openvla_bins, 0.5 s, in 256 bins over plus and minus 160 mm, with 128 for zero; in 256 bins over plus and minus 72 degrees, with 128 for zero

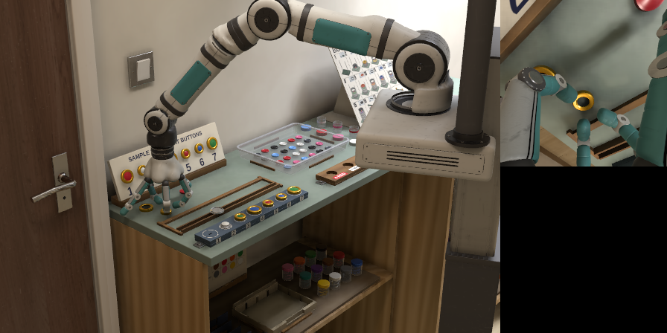R -225 108 2101, 1 92 40, 71 28 -64, 36, tips 0 -26 132, 113 -37 129, 15 21 133, -15 21 133, -112 -36 130. Base. Camera 955, -1 -92 -40

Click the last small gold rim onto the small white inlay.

128 139 131 128 128 128 48 128 131 126 124 129 132 127 126 126 129 127 126 131 129 131 128 128 128
